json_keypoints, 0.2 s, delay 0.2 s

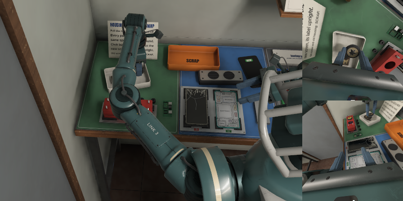R 365 4 148, 20 84 -51, 97 -23 -1, 52. L 606 309 75, 0 0 -100, -100 -2 0, 40. Base. Camera -308 417 1010, 62 -11 -77, -17 -98 0
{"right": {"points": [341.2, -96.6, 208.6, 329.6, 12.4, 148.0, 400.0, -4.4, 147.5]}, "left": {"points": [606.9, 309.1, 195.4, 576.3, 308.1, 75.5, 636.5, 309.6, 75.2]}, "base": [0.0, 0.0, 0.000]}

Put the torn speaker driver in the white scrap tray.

{"right": {"points": [341.1, -96.7, 208.7, 329.4, 12.4, 148.1, 399.8, -4.3, 147.7]}, "left": {"points": [622.4, 306.7, 189.9, 597.3, 304.9, 69.8, 648.7, 307.5, 70.1]}, "base": [-0.1, 0.0, 0.000]}
